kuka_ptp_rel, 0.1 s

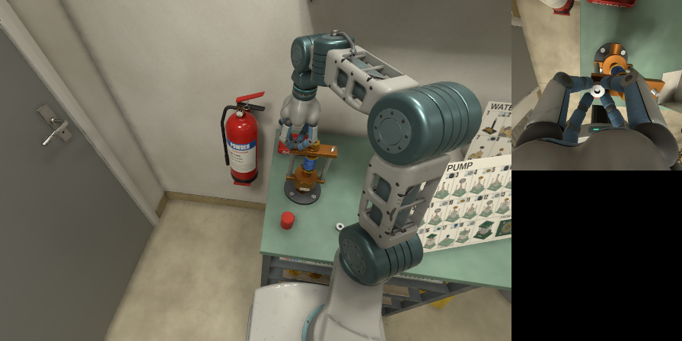R joints 16 -43 9 94 0 77 158, 541 122 1069, 0 0 -100, -64 -76 0, 25, tips 0 -21 158, 22 0 157, 0 23 158, -22 0 158. Torso joints 592. Base. Camera 16 174 1559, 62 8 -78, 13 -99 0

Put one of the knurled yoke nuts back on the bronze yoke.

PTP_REL {A1 0.85, A2 -1.17, A3 0.40, A4 -0.72, A5 0.44, A6 0.38, A7 -12.77}
GRIP(34.6)
SET_thumb({thumb_x 0.0, thumb_y -1.9, thumb_z -0.2})
SET_index({index_x 2.1, index_y 0.0, index_z 0.1})
SET_middle({middle_x 0.0, middle_y 1.2, middle_z 0.1})
SET_ring({ring_x -1.9, ring_y 0.0, ring_z 0.0})
